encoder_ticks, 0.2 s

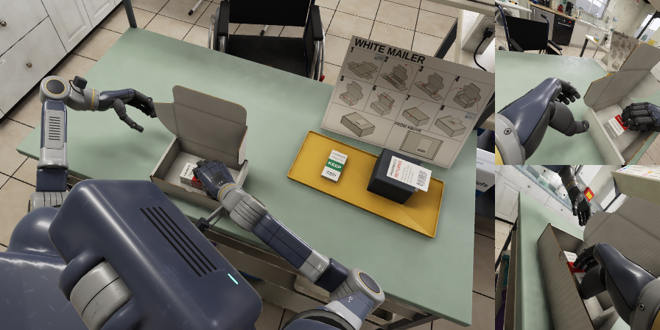R joints 20 45 -85 102 20 -43 28, 426 154 897, 25 37 -89, 49 75 45, 34, tips 15 22 124, 21 71 125, 4 72 126, -12 72 122, -27 74 109. L joints 64 54 -37 62 94 -94 -5, 507 366 980, -12 -81 -58, -99 15 0, 52, tips 15 -14 125, 21 -80 126, 4 -80 125, -13 -81 122, -27 -83 109. Torso joints 549. Base. Camera 11 -109 1753, 51 17 -84, 37 -93 4
2277,2558,1076,3213,2276,1564,2366,34,15,22,124,21,71,125,4,72,126,-12,72,122,-27,74,109,2777,2665,1626,2757,3112,974,1987,52,15,-14,125,21,-80,126,4,-80,125,-13,-81,122,-27,-83,109,549,0,0,2048

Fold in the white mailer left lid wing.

2270,2561,1074,3198,2287,1558,2366,31,13,23,124,21,71,125,4,68,126,-12,71,122,-27,74,109,2813,2599,1620,2878,3087,984,2048,52,15,-13,125,21,-81,125,4,-81,125,-13,-81,122,-27,-83,109,548,0,0,2048
